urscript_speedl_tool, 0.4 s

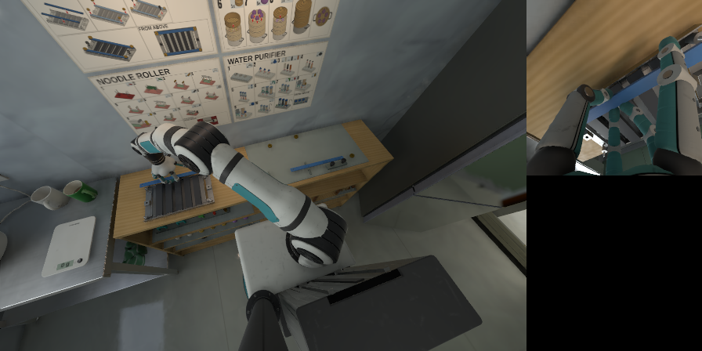R -449 767 444, 0 100 0, 29 0 -96, 17, tips 0 -17 147, 95 -31 143, 10 13 146, -9 13 146, -89 -29 145. Base. Camera 1631, 0 86 51, 100 0 0

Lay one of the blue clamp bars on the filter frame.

speedl(in_tool([0.000, -0.004, 0.049, 0.00, 0.00, -0.02]), a=5)
rq_move(252)
set_thumb([0.000, 0.000, 0.000])
set_index([0.000, 0.000, 0.000])
set_middle([0.000, 0.000, 0.000])
set_ring([0.000, 0.000, 0.000])
set_little([0.000, 0.000, 0.000])
set_base([0.000, 0.000, 0.000])
